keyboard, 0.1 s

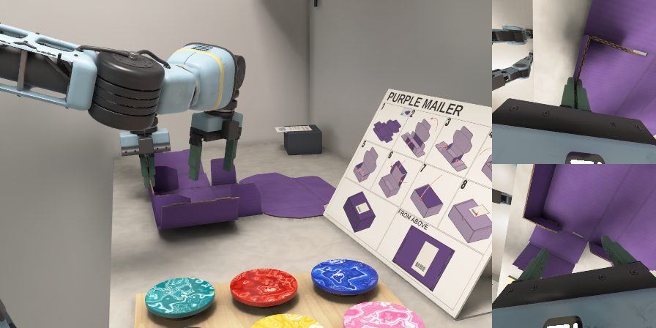R -83 282 1004, -18 98 4, 60 8 80, 99. L -244 341 1127, 2 100 -1, 97 -1 25, 2. Base. Camera 397, -1 26 96, 100 4 0

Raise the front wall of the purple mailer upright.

R> d6 f1 w2 k1 e4 l1 z6 L> x2
